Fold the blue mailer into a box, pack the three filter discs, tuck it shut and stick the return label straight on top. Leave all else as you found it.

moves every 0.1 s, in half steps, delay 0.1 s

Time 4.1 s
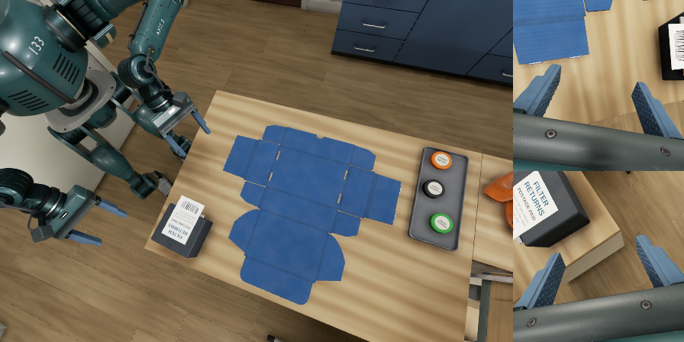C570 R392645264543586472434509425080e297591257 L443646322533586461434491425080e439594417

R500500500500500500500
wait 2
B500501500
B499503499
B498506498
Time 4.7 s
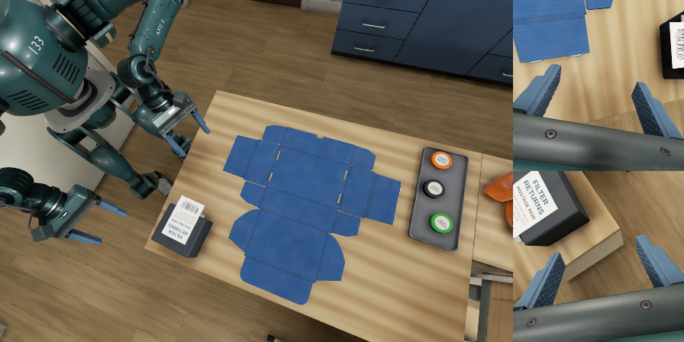C570 R392645265542586473434509425080e298591258 L443646322532586461434491425080e439594416

B497509496
B497512496
B496514495
B495516494
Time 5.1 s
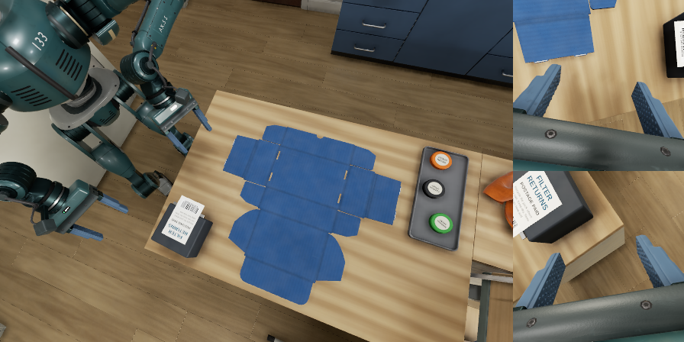C570 R393645268542586472433509426080e298591261 L444646324532586461433491426080e441594419

B495518493
B494520493
B494523492
B493525491
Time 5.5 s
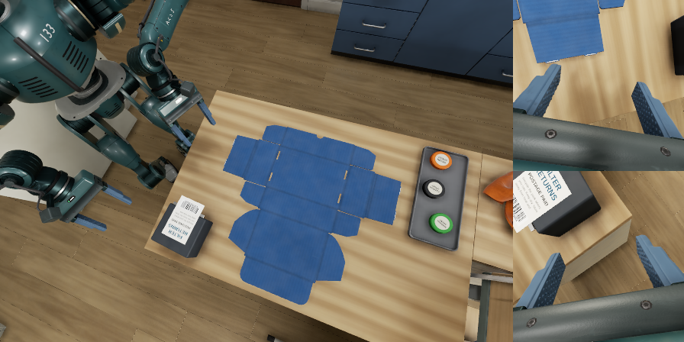C570 R394645274542586471432509428080e299591269 L446646329531586460432491428080e445594424

B492527490
B492528490
B492530489
B491532488
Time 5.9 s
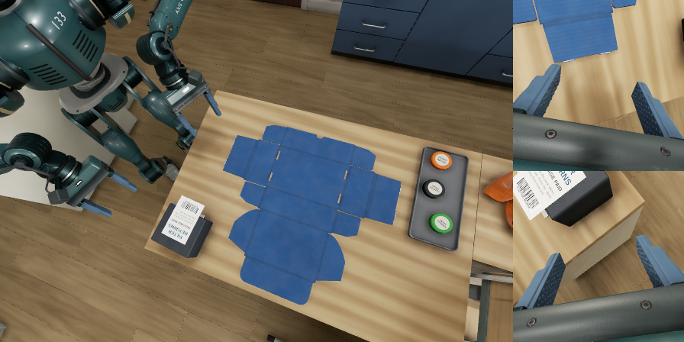C570 R396645283541586470430509430080e301591280 L450646337530586459429491430080e451594431

B490534488
B490535487
B490536487
B490537486
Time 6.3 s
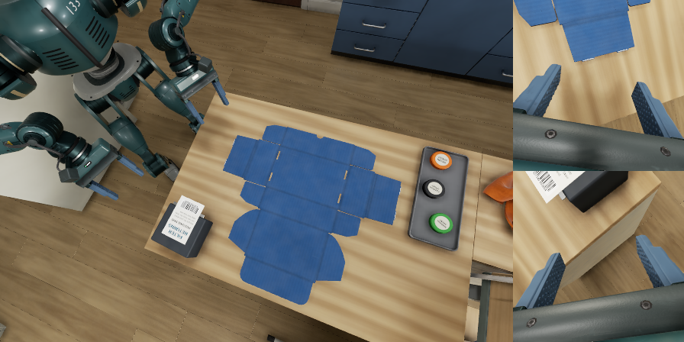C570 R399645294540586468427509432080e304591294 L455646346528586458427491432080e460594439

B489538486
B489539486
B489540486
B489540486
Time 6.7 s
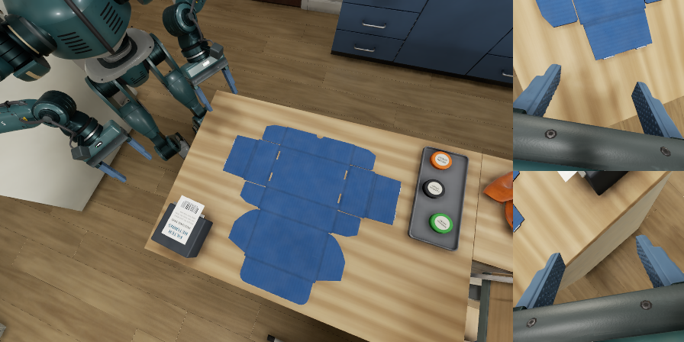C570 R403645306538586467424509435080e308591310 L461646355527586457424491435080e469594448

B489540485
B489540485
B489541485
B489541486
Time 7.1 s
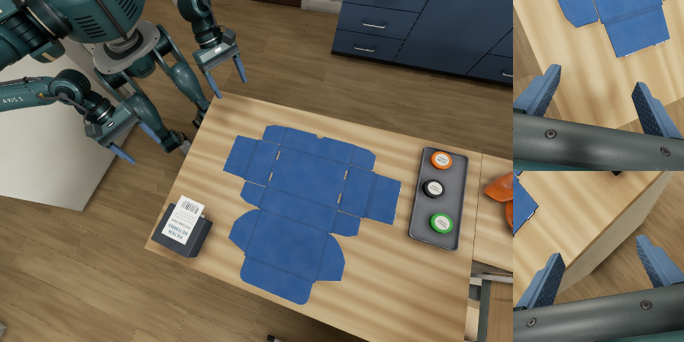C570 R408645318537586465421509439080e313591327 L468646365525586456421491439080e480594458

B489540486
B489539486
L500500500 B489538486
B489538486
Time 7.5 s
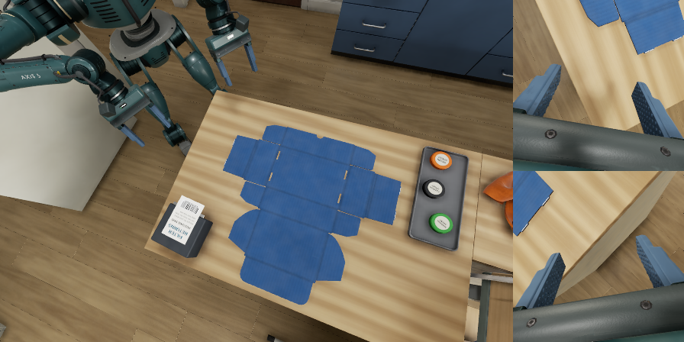C570 R413645331535586464419509442080e319591343 L475646375523586455419491442080e492594467

B489537486
B490536487
B491534488
B491533488
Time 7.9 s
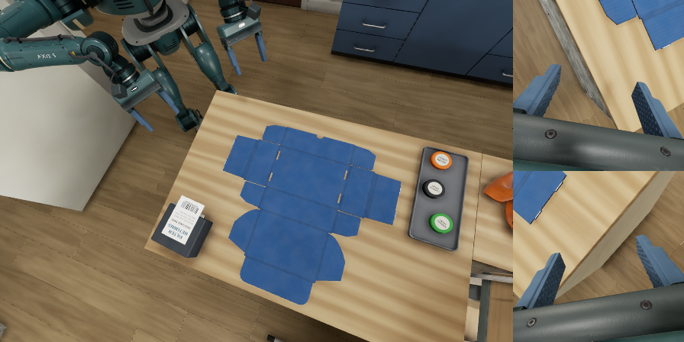C570 R418645342534586462416509446080e324591358 L482646383521586454416491446080e502594475

B491532488
B491530489
B492528490
B493526491
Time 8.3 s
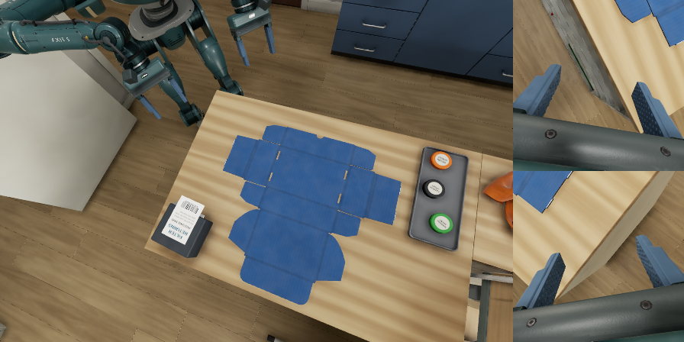C570 R423645351532586461415509449080e330591371 L488646390519586453415491449080e512594481

B493524491
B494522492
B494520493
B495518494
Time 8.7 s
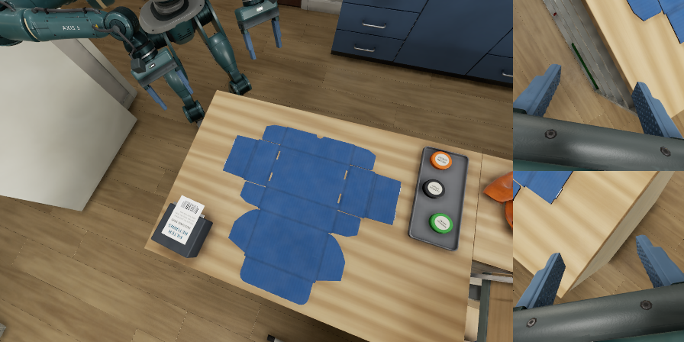C570 R427645358531586460413509451080e334591381 L493646395518586453413491451080e519594486

B496515494
B496512495
B497510496
B498508497
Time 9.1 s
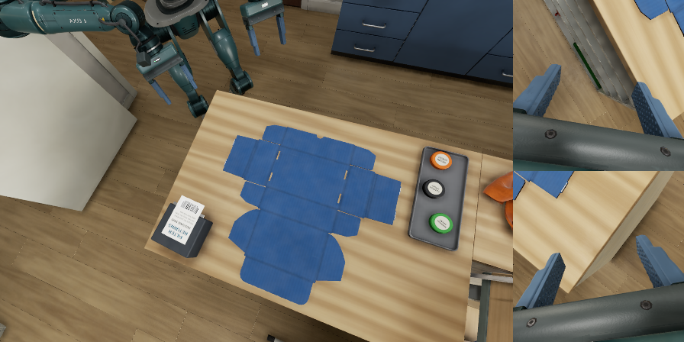C570 R429645362531586460413509452080e337591387 L496646398517586453413491452080e524594489

B499506498
hold
hold
B500502499
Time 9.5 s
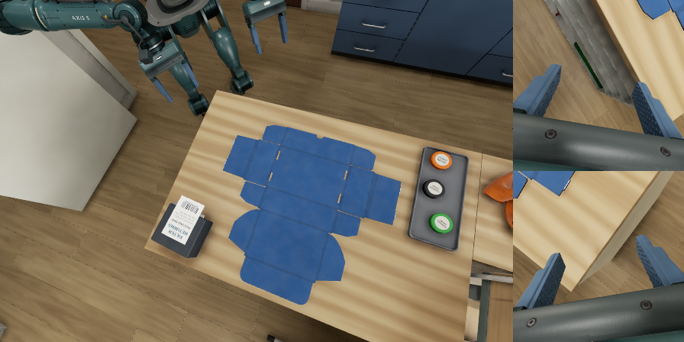C570 R430645363530586460412509453080e339591389 L497646399517586452412491453080e526594490

B501504497
B503507495
B504509494
B505511492
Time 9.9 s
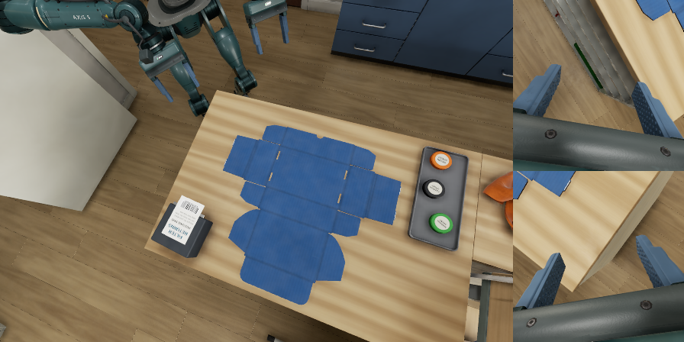C570 R430645363530586459412509454080e339591390 L498646399517586452412491454080e527594489

B506513491
B507515489
B508517488
B509518486
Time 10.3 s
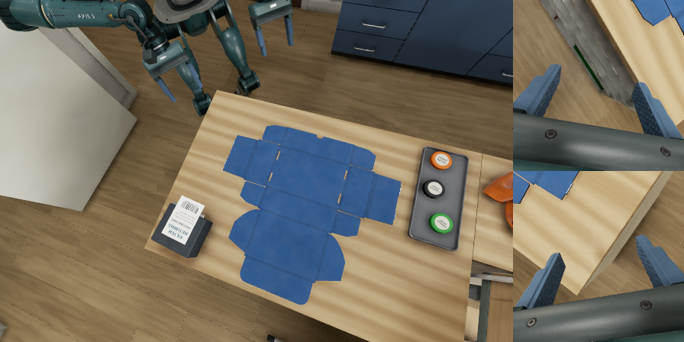C570 R433645363529586458411509456080e342591392 L501646396515586452410491456080e533594486

B510520485
B511523484
B512525483
B513526481
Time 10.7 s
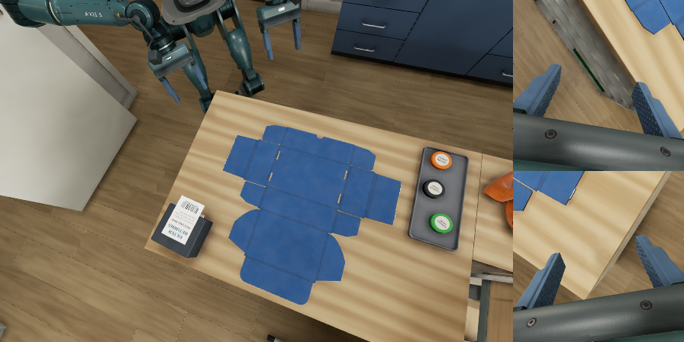C570 R437645361527586457409509460080e347591395 L507646392513586451409491460080e542594480

B514527480
B514529479
B515530478
B516532476
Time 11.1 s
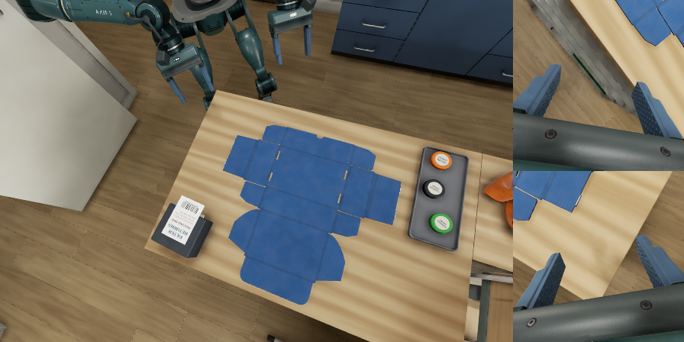C570 R442645360524586456406509466080e354591398 L513646386510586451406491466080e554594472

B516533476
B517535475
B518535474
B518536473
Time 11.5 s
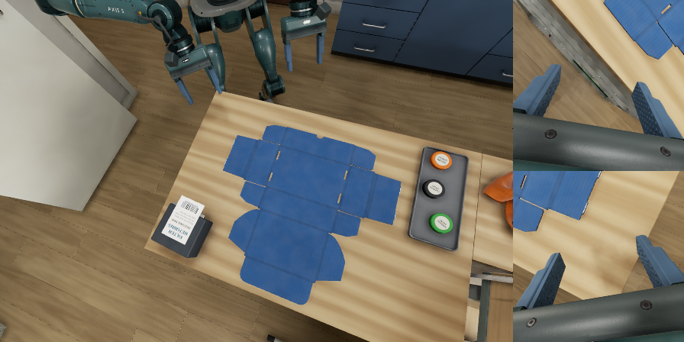C570 R447645357521586454404509473080e363591402 L521646378506586450404491473080e567594461

B518537473
B519539473
B519539472
B520539471
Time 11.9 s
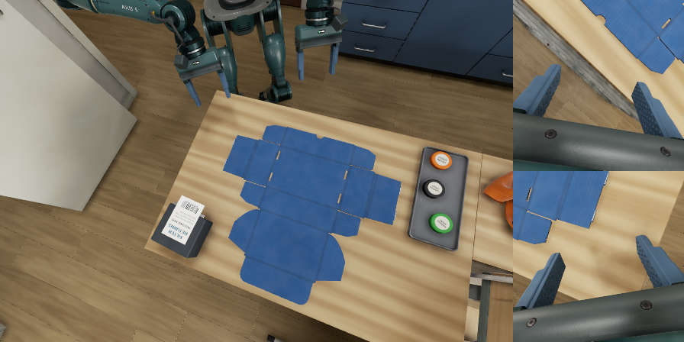C570 R454645354517586452402509481080e373591406 L529646369502586450402491481080e582594448

B520539471
B520540471
B520540471
B520540471
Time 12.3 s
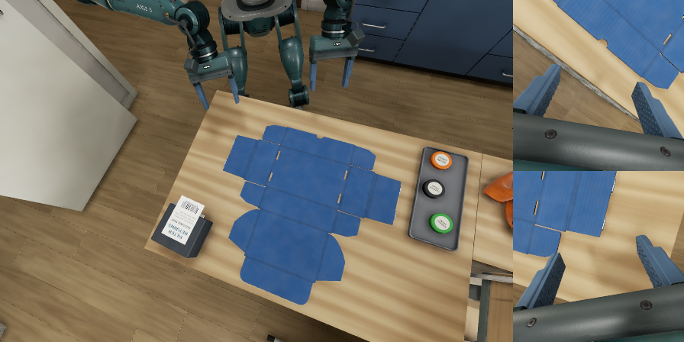C570 R460645350513586451401509490080e384591409 L536646358498586450401491490080e596594432

B520540471
B520540471
B520540471
B519540471
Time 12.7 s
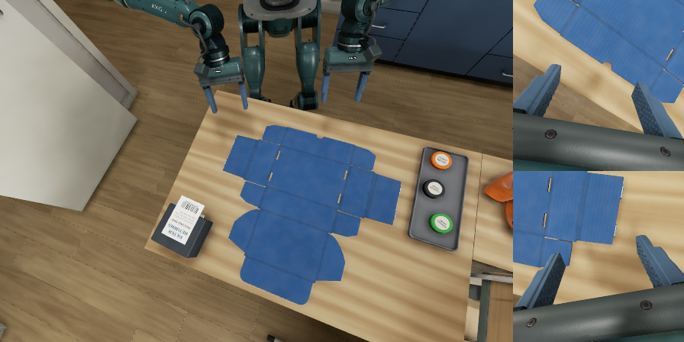C570 R466645346508586450400509499080e396591411 L542646347493586450400491499080e608594416

B519539471
B519538472
B519537473
B518537473
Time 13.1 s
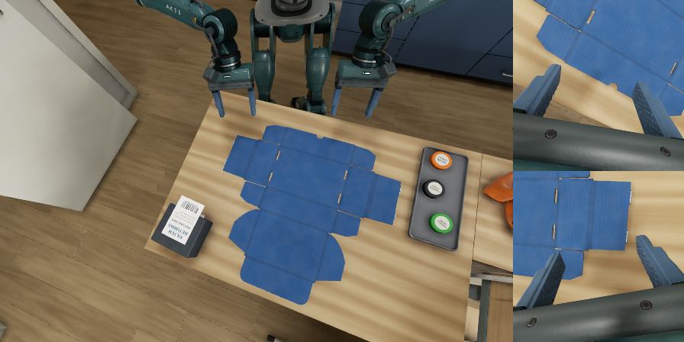C570 R471645341504586450401509507080e407591412 L548646336489586451401491507080e619594398

B518536474
B517535475
B517534476
B516532476
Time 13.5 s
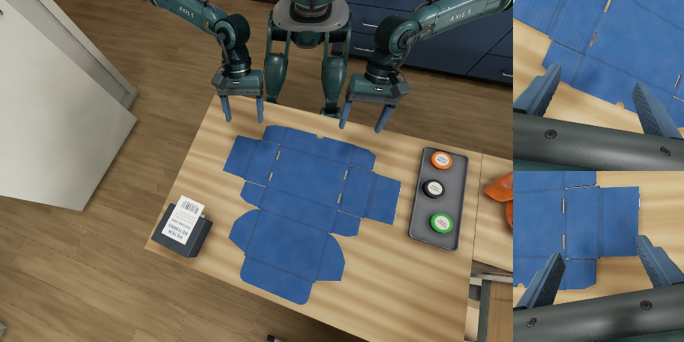C570 R477645336499586449402509516080e420591412 L552646323485586452402491516080e630594377

B515531477
B514530478
B514528480
B513526481
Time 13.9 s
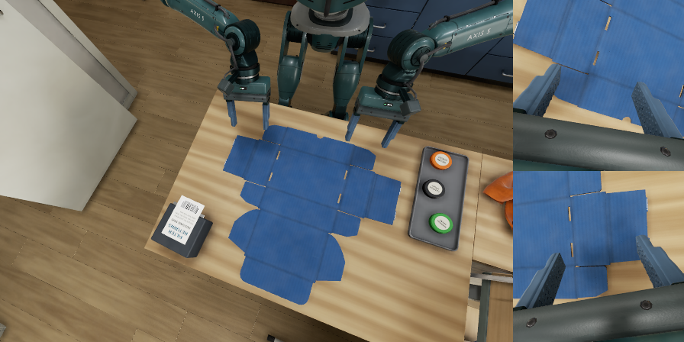C570 R480645332496586450403509522080e427591411 L554646315482586453403491522080e635594366

B512525482
B511523483
B510521485
B509519486
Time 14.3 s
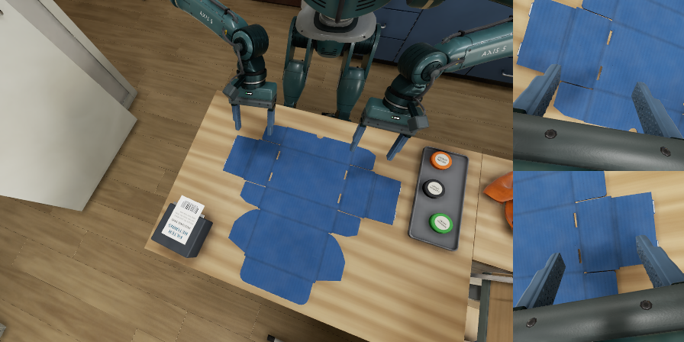C570 R482645328494586450404509527080e434591410 L556646308479586454404491527080e639594354

B509518487
B508516488
B507514490
B505511492
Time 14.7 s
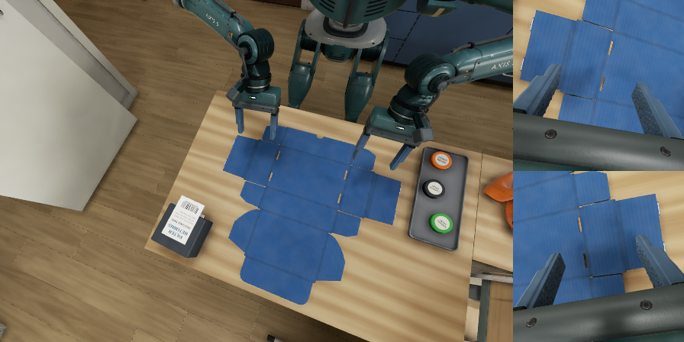C570 R484645325492586450405509531080e440591409 L557646302477586455405491531080e642594343

B504509494
B503507495
B502505496
B501503498
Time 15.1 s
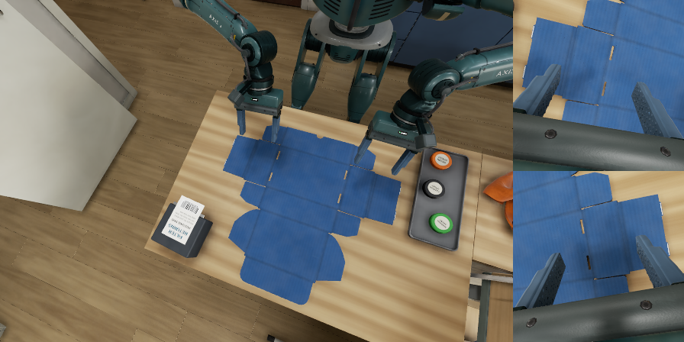C570 R485645324491586450406509532080e442591409 L557646300477586455406491532080e643594340

hold
hold
hold
R488524468508500497500 L489524466508502497500
R477548434519498493500 L477550432517502492500
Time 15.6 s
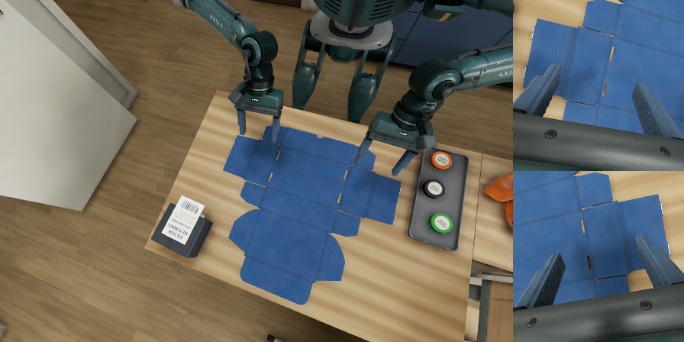C570 R485645324491586450406509532080e442591409 L557646299477586455406491532080e643594339

R471564417523498491500 L472564415523502491500
R471560421521498493500 L471560419521502493500
R474554426519498493500 L475556422521502493500
R476554428519498493500 L474558424519504493500
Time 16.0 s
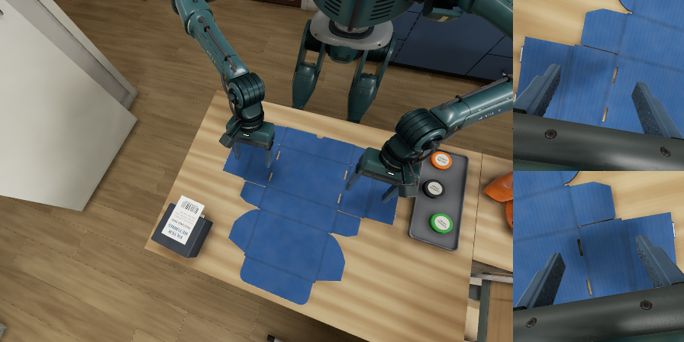C570 R479657308496593464406508533080e450598395 L552657283481593469406492532080e630601334

R480570441521500493500 L478570438519504493500
R488580460519500493500e567554439 L486580458519502493500
R495572479513498496500 L491574480513502496500
R501554492 L493556495
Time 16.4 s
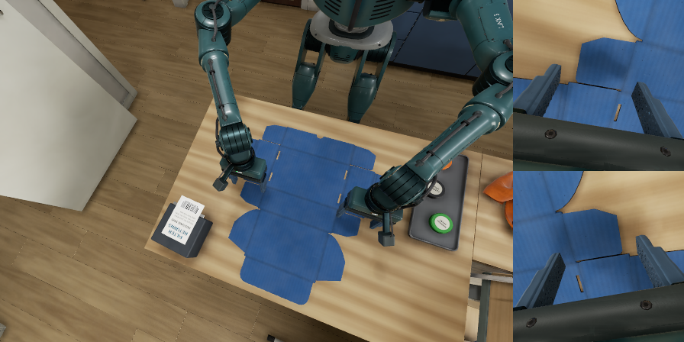C570 R475672296502598479406509533080e463610381 L548672270486598485406491533080e609612331

R502530498 L498530500
R502510500
hold
hold
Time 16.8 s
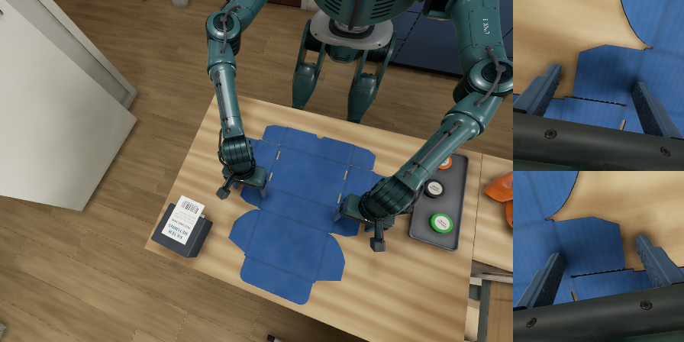C570 R475678295501598480406508533080e467614379 L548679270487598486406492534080e605616332

R515508496 L479510509e488496500
R525506493 L462506515
R525506491 L457506518
L474502510503500507500
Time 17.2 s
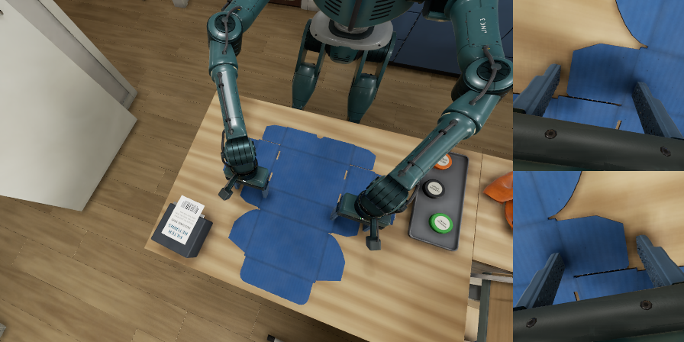C570 R477678295500598481406507533080e468614378 L545679271488598486406494533081e603615332

R508504497 L485486506507500519500
L485468506513500534500
L485454508518502545500
L480448509519502549500
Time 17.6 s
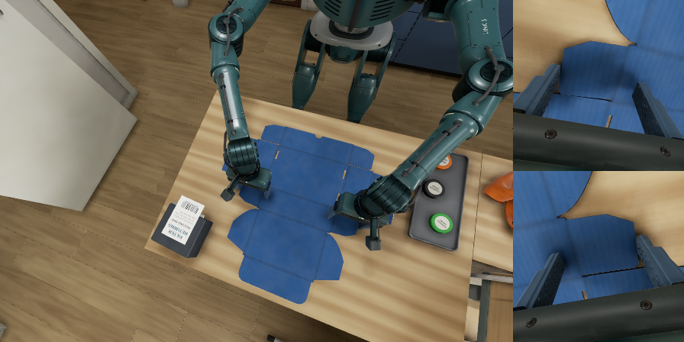C570 R478678294500598481406507533081e468614378 L543676271478597489407482532081e606615331

L474448510517500549500
L466450513516500545500
L453460520513502534500
L442474524509502523485e490502499
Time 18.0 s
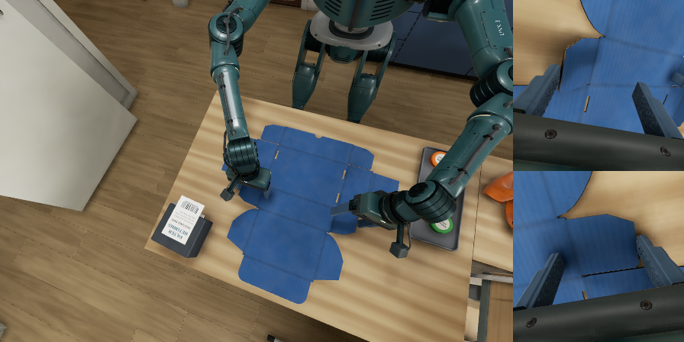C570 R477678294500598481406507533081e468614378 L540663272446584500419448528081e616617331

L431492529508502517500
L429516528506502513481
L440544524
R510506497 L449552517502500502500
